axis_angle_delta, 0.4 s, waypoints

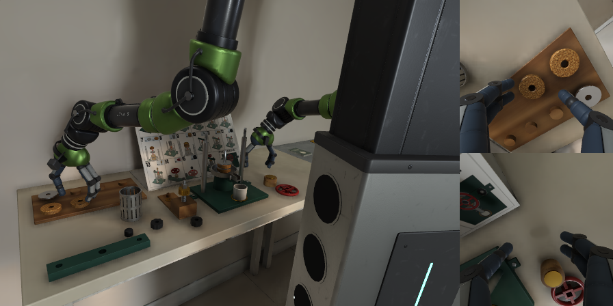R 558 9 877, 14 1 -99, 10 -100 0, 76, tips 0 -47 146, 12 46 147, -12 46 147. L 334 598 866, 0 0 -100, 29 96 0, 69, tips 0 44 145, 12 -43 147, -12 -43 147. Base. Camera -403 313 1242, 93 -18 -31, -17 -98 8

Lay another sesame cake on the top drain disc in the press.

right position: 0.0 0.0 0.0; gripper: 7.6; thumb: 0.0 0.0 0.0; index: 0.0 0.1 0.0; middle: 0.0 0.1 0.0
left position: 0.2 -0.3 -0.6; rotation: 0.97 -0.26 -0.01 0.1; gripper: 6.0; thumb: 0.0 -0.8 0.0; index: 0.0 0.8 0.0; middle: 0.0 0.8 0.0
base: 0.0 0.0 0.0
